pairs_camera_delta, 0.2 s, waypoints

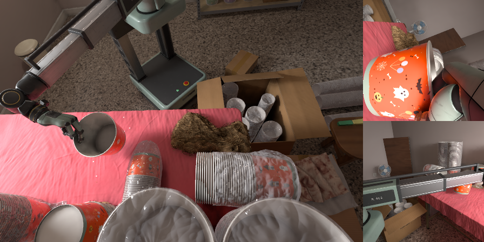R -386 68 692, 35 84 42, 93 -26 -27, 0, tips 14 39 124, 23 48 125, 7 51 125, -10 44 56. Camera 1450, -13 -47 -87

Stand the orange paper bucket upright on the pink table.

position x=-16 y=+21 z=+6 rotation rx=-7.5 ry=-2.5 rz=-2.9 thumb thumb_x=+3 thumb_y=+16 thumb_z=-6 index index_x=-2 index_y=-7 index_z=-3 middle middle_x=-1 middle_y=-6 middle_z=-3 ring ring_x=+0 ring_y=+0 ring_z=+0
